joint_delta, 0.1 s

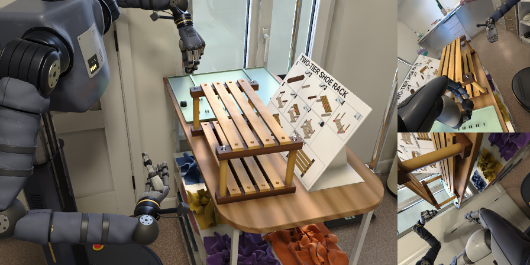R joints -14 32 -14 99 119 -79 55, 290 -98 128, -30 77 56, 24 63 -74, 96, tips 15 -12 123, 21 106 124, 4 106 125, -13 107 122, -28 104 102. L joints 112 110 -115 131 104 -61 -38, 326 348 223, -1 0 -100, -58 82 0, 20, tips 15 -29 124, 24 -63 125, 6 -63 125, -10 -43 56, -22 -41 51. Torso joints 817. Base. Camera 524 -968 806, -10 83 -55, 99 12 -1

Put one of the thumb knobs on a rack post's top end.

R500501500500500500500500t500500500i500500500m500500500r500500500l500500500 L500418517529490527592486t502485496i499508498m499507497r500500500l500500500
